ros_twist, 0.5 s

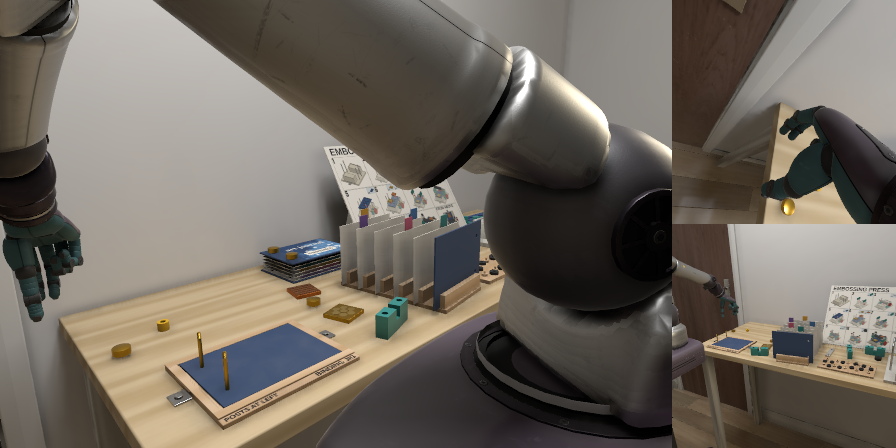R 651 209 88, -4 -1 -100, 95 -30 -4, 69, tips 15 5 126, 24 89 125, 6 89 125, -10 40 66, -21 39 59. Base. Camera -23 296 298, 71 -67 -21, -69 -72 -3

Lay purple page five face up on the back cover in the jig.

twist: {linear: {x: -0.032, y: -0.079, z: -0.039}, angular: {x: -0.03, y: 0.27, z: 0.66}}
gripper: {position: 0.033}
thumb: {thumb_x: 0.000, thumb_y: 0.031, thumb_z: 0.001}
index: {index_x: 0.000, index_y: -0.038, index_z: -0.001}
middle: {middle_x: 0.000, middle_y: -0.038, middle_z: -0.001}
ring: {ring_x: 0.000, ring_y: 0.000, ring_z: 0.000}
little: {little_x: 0.000, little_y: 0.000, little_z: 0.000}
cmd_vel: {linear: {x: 0.000, y: 0.000}, angular: {z: 0.000}}
